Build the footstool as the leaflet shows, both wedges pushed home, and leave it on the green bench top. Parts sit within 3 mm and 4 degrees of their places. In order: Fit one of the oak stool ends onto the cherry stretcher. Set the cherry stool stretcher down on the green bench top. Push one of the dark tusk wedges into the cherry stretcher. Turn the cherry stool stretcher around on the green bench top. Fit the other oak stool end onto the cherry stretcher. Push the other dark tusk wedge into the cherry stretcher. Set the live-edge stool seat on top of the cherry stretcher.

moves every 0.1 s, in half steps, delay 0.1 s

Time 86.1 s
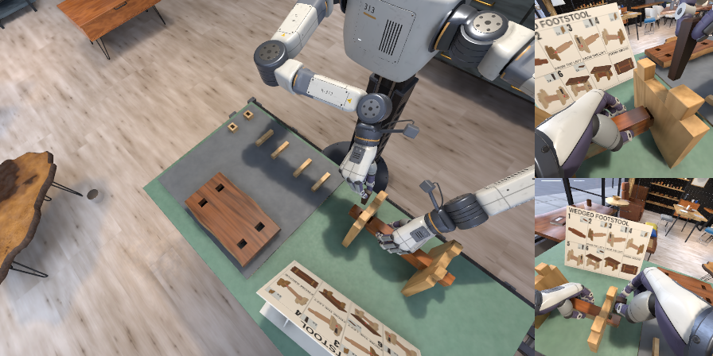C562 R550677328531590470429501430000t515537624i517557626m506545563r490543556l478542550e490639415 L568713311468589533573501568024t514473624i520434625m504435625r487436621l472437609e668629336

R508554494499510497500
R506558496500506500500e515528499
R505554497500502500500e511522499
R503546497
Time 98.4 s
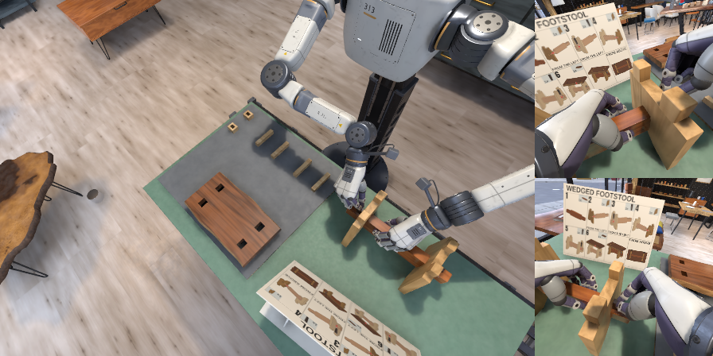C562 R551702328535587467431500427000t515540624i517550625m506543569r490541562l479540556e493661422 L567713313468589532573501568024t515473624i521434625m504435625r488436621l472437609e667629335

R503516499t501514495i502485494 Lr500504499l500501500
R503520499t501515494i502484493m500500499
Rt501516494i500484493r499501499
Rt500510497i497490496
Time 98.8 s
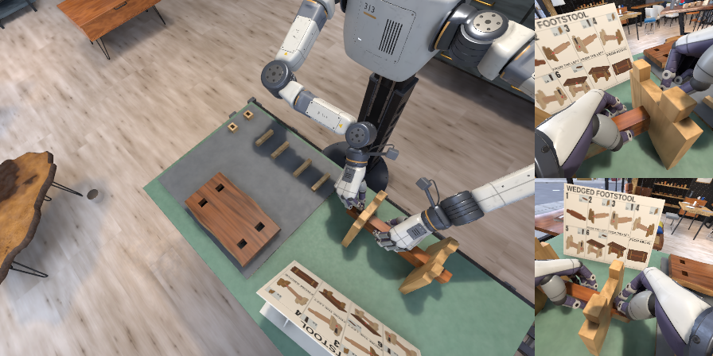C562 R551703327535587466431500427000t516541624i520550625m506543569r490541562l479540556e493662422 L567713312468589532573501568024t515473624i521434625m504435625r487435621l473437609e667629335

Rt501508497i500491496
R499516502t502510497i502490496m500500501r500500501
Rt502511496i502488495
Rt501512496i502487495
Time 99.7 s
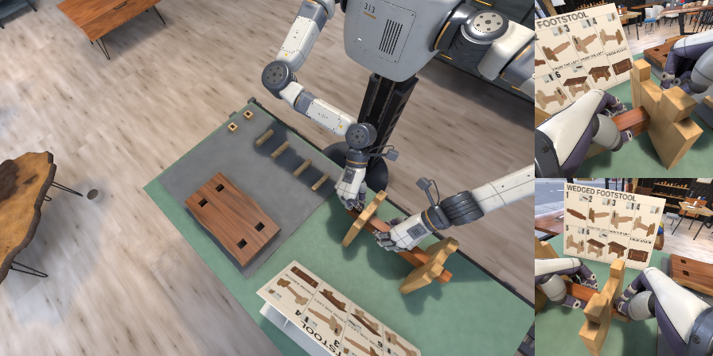C562 R551704327535587466431499427000t515540624i517550625m506543569r490541561l478540556e493662422 L567713312468589532573502568024t515473624i521434625m504435625r487435621l473437609e667629335

Rt502519493i503481491r500500499
Rt502520492i503480490m500501499
R500508500t502521492i503479490
R499500502t503522491i504477489l501501499
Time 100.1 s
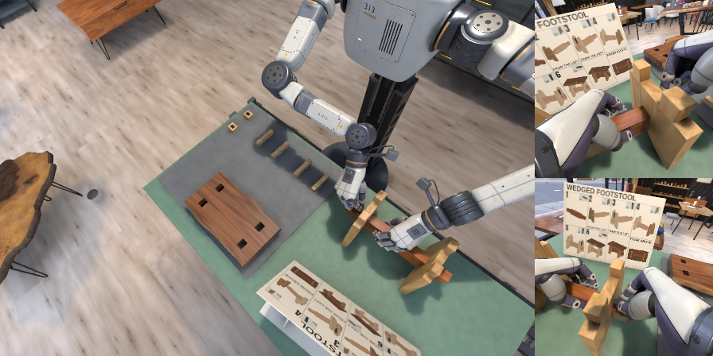C562 R551704327535587466431500427000t515541624i517550625m506544568r490541560l478540555e493662422 L567713312468589532573501569024t515473624i521434625m504435625r487435621l473437609e667629335

R493488508t502518492i503481491l501500500
R484478516t502504497i501495497m500499503r500500502l501500502e477484507
R475476524t501489500i498515501m500499505l500500502
R467484531t501484501i497521501m500500506r500500502l500500502
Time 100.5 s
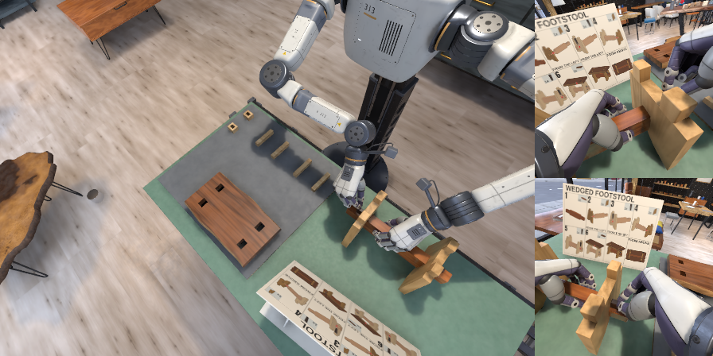C562 R549701329535588467431500427000t514540623i517551625m506544569r490541561l479540556e492661423 L567713312468589532573501568024t515473624i521434625m504435625r487436621l473437609e667629335

R469492530i498516500r500500502l500500502
R475496524r500500502
R489498513r500500502l500500502
Ri500501500r500500502
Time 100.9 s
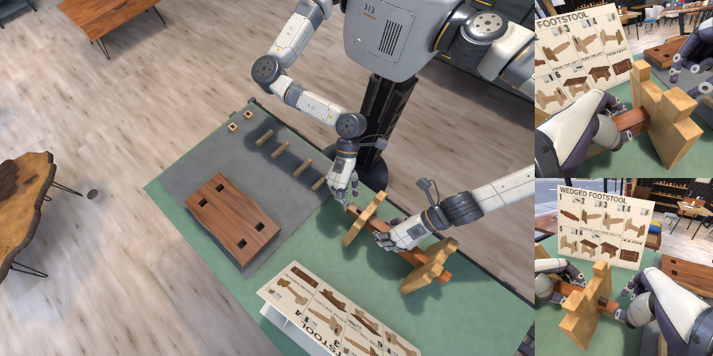C562 R544700334535588467431500427016t515525625i515568625m507544574r490541564l478540558e486660427 L566713312468589532573501568024t515473624i521434625m504435625r487436621l473437609e667629335

R499500502l500499501
Rr500499501
hold
Rl501500500
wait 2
L500498500
L501500498t503470488i499517494m501509496l499501500
Lt501489498i500506499m500503499r500501500l500501500
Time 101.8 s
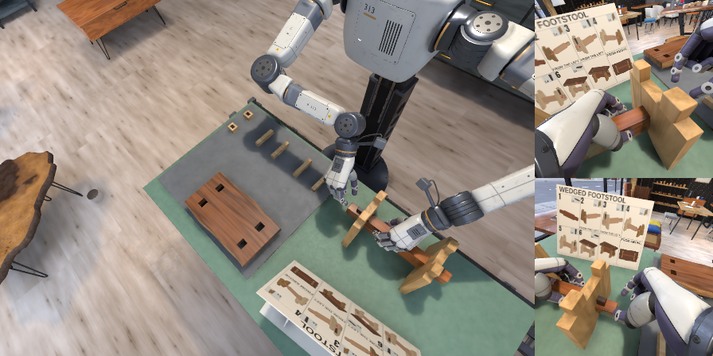C562 R544700334535588467431500427017t515525625i515569625m507544574r490540566l479539559e485661428 L567713312468589532573501568024t515473624i521434625m504435625r487436621l473437609e667629335

Lt500501500i500499500m500499500r500499500l500499500
Lt500503500i500497500m500497500r500496500l500496500
Lt500504499i500495500m500495500r500494500l500494500
Lt500511499i500487500m500488500r500488500l499485500
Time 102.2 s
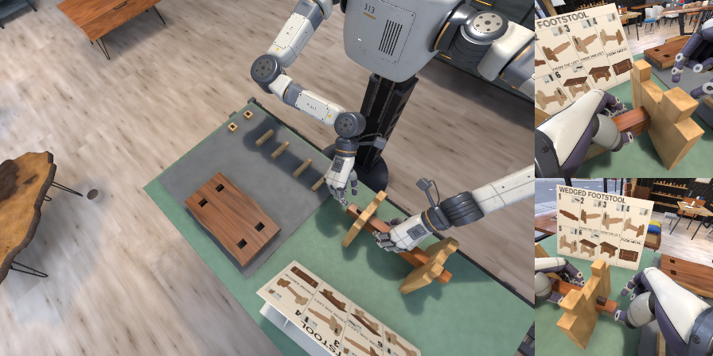C562 R544700334535588467431500427017t515525625i515569625m507544574r490540566l479539559e485660428 L566713312468589532573501568029t515477624i521433625m504433625r487434622l472435609e667629335

Lt500509500i500491500m500490500r500490500l500487500
Lt500505501m500494500
Lt500500501
Ll500499500
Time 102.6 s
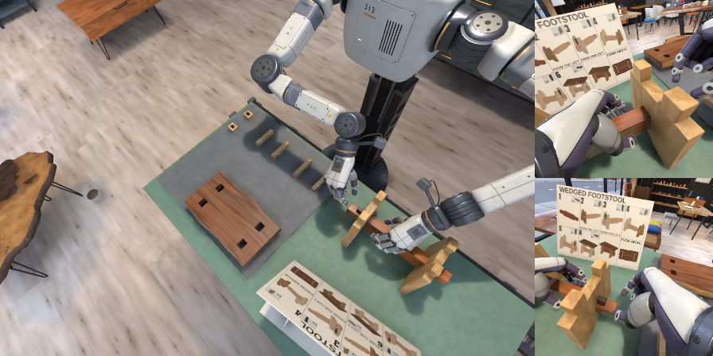C562 R544700334535588467431500427017t515525625i515569625m507544574r490540566l479539559e485661428 L567713312468589532573501568049t515486624i521422625m504422625r487422622l472421609e667629335

Rt500494500i500506501
R493498502t500486500i500514501 L502490501
R485494506i500513500 L503476499
R472486510 L503454499
R462480515e470482522 L501438496
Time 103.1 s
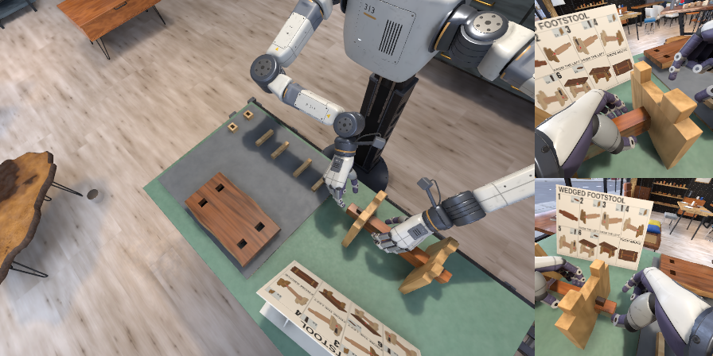C562 R543699334535588467431500427030t515516625i515578626m507544574r490540566l479539559e484660429 L567712312468589532573501568048t515485625i521422625m504422625r487422622l472420609e668628336

R448476519e461476529 L503416497
R441472521e457476536 L504402495
R441472521e459480537 L506402496
R448474519e464480534 L504412495
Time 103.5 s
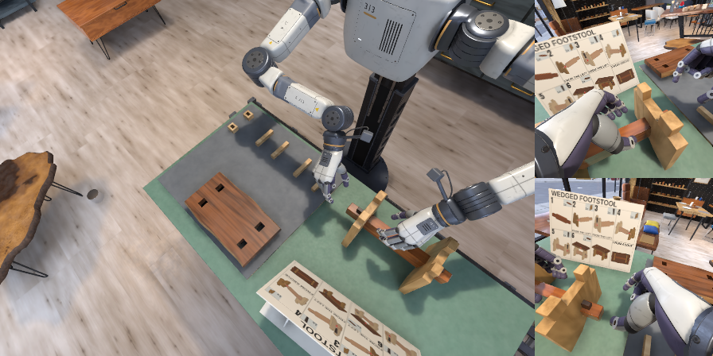C562 R533695338535588467431500427038t515511625i515583625m506544574r490540566l479539559e477657434 L568696311468589532573501569048t515485625i521422625m504422625r487422622l472420609e673626340

R457480515 L503426497
R467484510 L503442497
R477490507 L503462499
R484492503 L501476498
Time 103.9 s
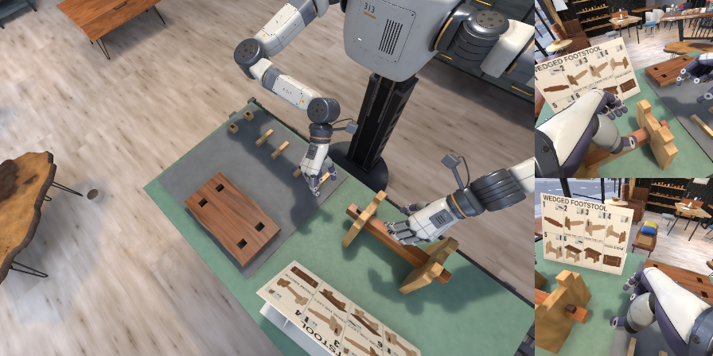C562 R525691341535588467431500427038t515511625i515583625m506544574r490540566l479539559e472653440 L568681311468589532573501568048t515485625i521422625m504422625r487422622l472420609e677625343

R493496502 L500488500
hold
hold
hold
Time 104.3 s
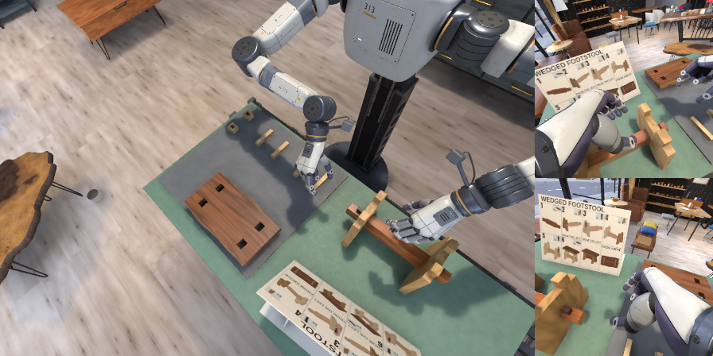C562 R522690341535588467431500427038t515511625i515583625m506544574r490540566l479539559e470653441 L568678310468589532573501568048t515485625i521422625m504422625r487422622l472420609e677624344

Li500499500m500501500
Lt500506500i499492501m500509497r500506498l500501500
Lt499516501i496482501m501526480r501523488l503516497
Lt500523499i495480499m501531460r502534468l506535483
Lt500520498i495482497m501520461r502528455l506538462
Lm501508476r501514463l503521457
